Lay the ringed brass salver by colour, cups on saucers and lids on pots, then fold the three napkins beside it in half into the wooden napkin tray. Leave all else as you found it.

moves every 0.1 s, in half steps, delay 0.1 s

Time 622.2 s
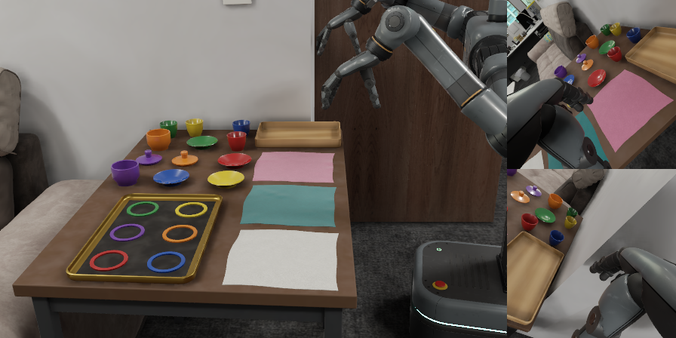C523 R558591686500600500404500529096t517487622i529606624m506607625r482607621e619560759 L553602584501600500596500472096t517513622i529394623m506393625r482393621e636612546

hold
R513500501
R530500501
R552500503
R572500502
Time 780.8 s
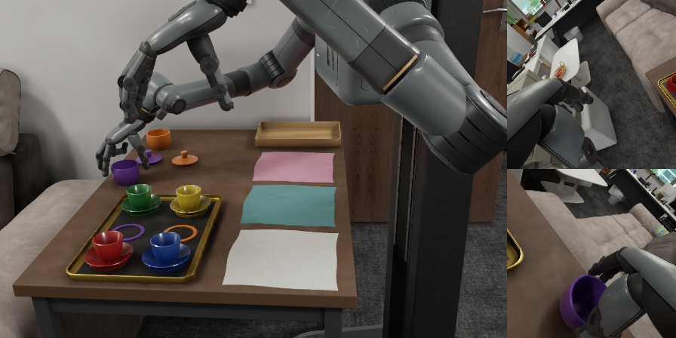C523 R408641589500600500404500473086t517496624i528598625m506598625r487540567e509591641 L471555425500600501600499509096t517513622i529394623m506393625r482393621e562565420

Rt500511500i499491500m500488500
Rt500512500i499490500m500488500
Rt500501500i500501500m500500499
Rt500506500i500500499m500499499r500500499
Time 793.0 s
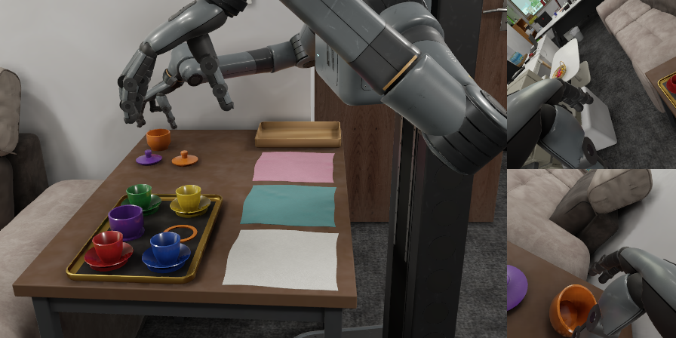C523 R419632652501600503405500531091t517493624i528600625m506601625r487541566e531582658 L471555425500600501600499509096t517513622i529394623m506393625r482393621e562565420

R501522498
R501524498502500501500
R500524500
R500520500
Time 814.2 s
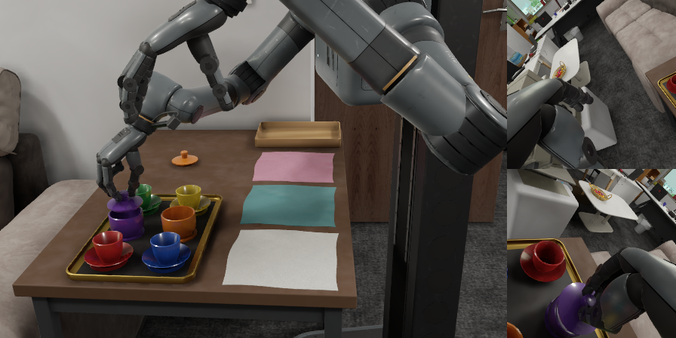C523 R424627517500600500412500452012t516531624i525561625m506558625r486543556e488592607 L471555425500600501600499509096t517513622i529394623m506393625r482393621e562565420

R499506502
R499508502499500502500
R499508502
R499508502
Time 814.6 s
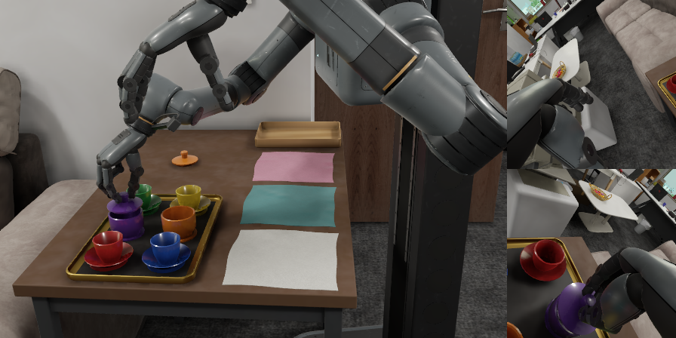C523 R424628517500600500412500452012t516531624i525561625m506558625r486543556e489593607 L470555425500600501600499509096t517513622i529394623m506393625r482393621e562565420

R499508502
R500508500
R500508500
R500508500
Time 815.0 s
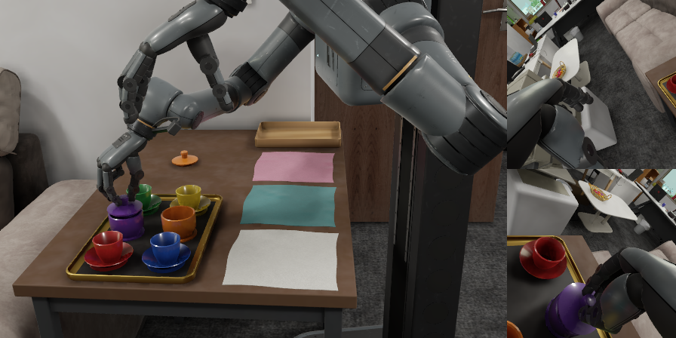C523 R423630517499600500412499452012t516531624i525561625m506558625r486543556e489593607 L471555425500600501600499509096t517513622i529394623m506393625r482393621e562565420

R500508500
R500508500
R500508500
R500506500
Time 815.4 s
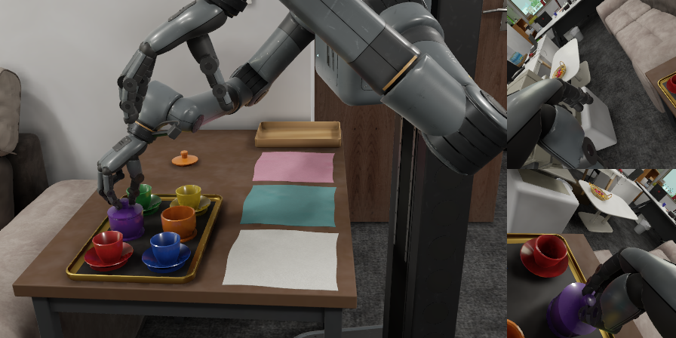C523 R423632517499600500412499452012t516531624i525561625m506558625r486543556e490593607 L471555425500600501600499509096t517513622i529394623m506393625r482393621e562565420

R502504501
R502506501
R500500500
Rt503511497m500498499
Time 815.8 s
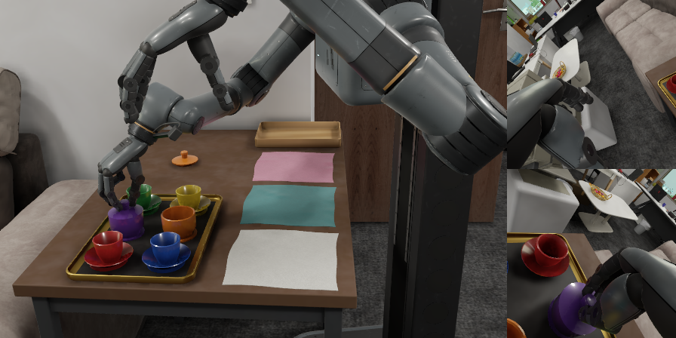C523 R423632517499600500412499452012t516531624i525560625m506558624r486543556e490594607 L471554425500600501600500509096t517513622i529394623m506393625r482393621e562565420

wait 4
Rt502509498i499493498
Rt501503500i500498500m500499500
Rt500499500i500501500m500501500
Rt500499500i500501500m500502500
Rt500498500i500502500m500502500
Rt500498500i500502500m500503500
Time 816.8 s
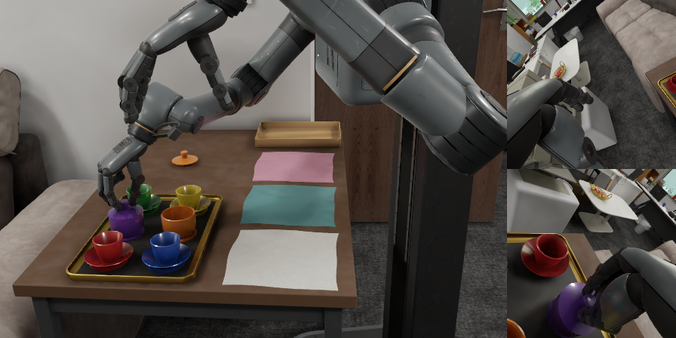C523 R423632517499600500412499452016t517529624i525562625m506559625r486543556e490594607 L471555425500600501600499509096t517513622i529394623m506393625r482393621e562565420

Rt500495499i501506499m500507500r500499502
Rt500491499i501510499m500512500r500499505
Rt500490500i501512500m500514500r500497506
Rt500493500r500498507
Rr500499505
